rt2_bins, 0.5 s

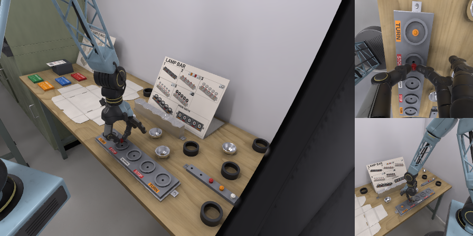R 497 -72 919, 1 0 -100, 90 -43 1, 10, tips 0 -18 176, 30 95 176, 0 16 178, -30 100 175. Camera -54 -470 1487, 79 22 -58, 30 -95 4

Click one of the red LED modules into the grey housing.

0 128 128 125 128 128 128 255 128 128 128 128 128 128 128 128 128 128 128 128
